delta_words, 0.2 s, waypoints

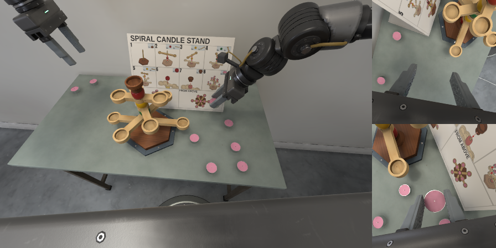R 106 388 374, -48 87 12, 24 -1 97, 36. L -343 245 430, 24 97 0, 3 0 -100, 62. Base. Head -4 55. Camera 1269, 0 82 57, 100 0 0

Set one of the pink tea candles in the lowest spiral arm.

R left 50 up 1 near 16 ccw 14 close 36 L left 38 down 28 away 21 tipaway 1 ccw 15 tipright 3 B500500500 E501500
